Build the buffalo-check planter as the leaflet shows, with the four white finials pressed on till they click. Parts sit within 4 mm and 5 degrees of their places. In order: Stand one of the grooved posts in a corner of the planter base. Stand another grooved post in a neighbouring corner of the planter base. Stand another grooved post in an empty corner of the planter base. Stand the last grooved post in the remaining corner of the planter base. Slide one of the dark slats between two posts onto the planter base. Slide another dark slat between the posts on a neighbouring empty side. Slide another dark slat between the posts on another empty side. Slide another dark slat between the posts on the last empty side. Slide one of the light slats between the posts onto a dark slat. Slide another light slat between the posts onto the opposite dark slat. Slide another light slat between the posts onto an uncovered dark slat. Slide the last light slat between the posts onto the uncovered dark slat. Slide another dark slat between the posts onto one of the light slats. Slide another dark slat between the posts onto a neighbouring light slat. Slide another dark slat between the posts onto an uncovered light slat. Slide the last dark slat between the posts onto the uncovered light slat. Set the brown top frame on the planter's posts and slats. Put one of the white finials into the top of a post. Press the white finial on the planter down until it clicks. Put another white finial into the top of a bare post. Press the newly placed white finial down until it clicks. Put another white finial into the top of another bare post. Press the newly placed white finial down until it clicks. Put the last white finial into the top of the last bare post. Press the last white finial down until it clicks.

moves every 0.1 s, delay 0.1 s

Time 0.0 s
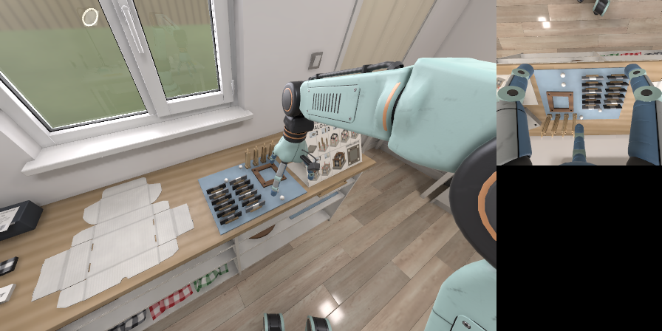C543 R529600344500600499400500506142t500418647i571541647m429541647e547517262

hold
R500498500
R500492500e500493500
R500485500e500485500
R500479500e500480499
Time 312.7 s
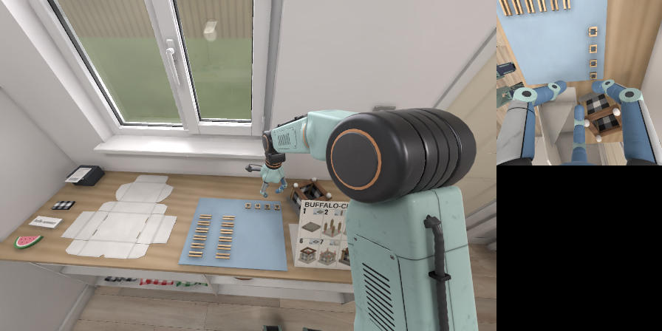C543 R520640359501600500562499579045t500469647i526516647m473515647e540530288

hold
hold
hold
hold
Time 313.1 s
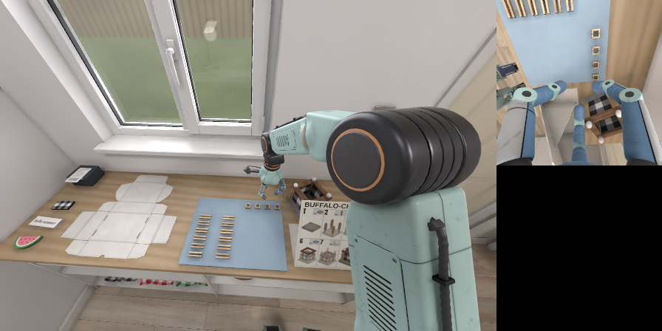C543 R520640359501600500562500579045t500469647i526516647m473515647e539531288

hold
hold
hold
hold
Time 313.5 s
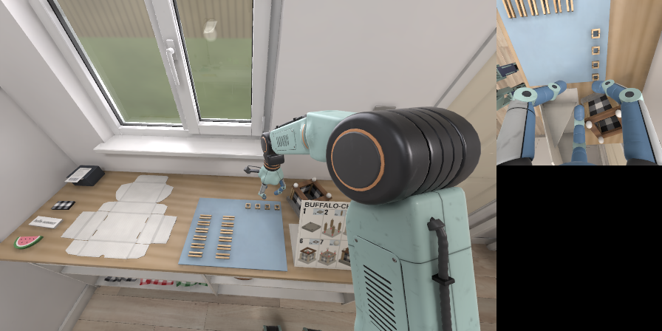C543 R520640359501600500562500579045t500469647i526516647m473515647e540531288

hold
hold
hold
hold
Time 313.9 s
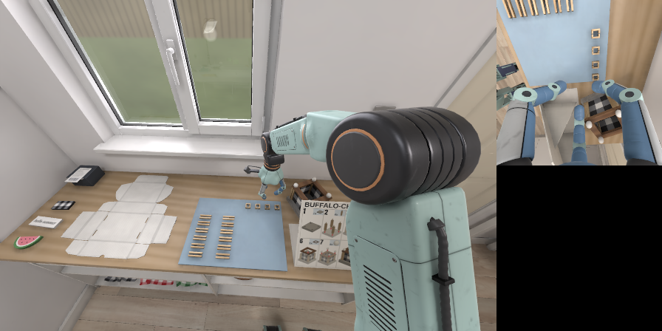C543 R520640359501600500562500579045t500469647i526516647m473515647e540531288

done
